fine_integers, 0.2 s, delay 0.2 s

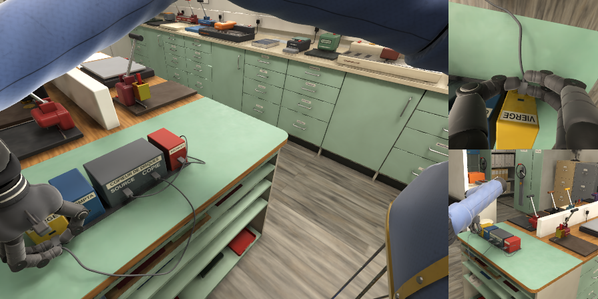R 775 210 49, 2 -5 -100, 17 98 -4, 7, tips 0 -16 159, 15 10 160, -15 16 161. Camera 341 270 512, 36 -71 -61, -89 -46 1
77537,20974,4931,2612,31035,-686,731,0,-1637,15864,1517,1044,16003,-1517,1644,16054

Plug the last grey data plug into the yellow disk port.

77849,20925,4916,2614,31038,-688,0,0,-47,14847,1517,-236,15278,-1517,156,15321
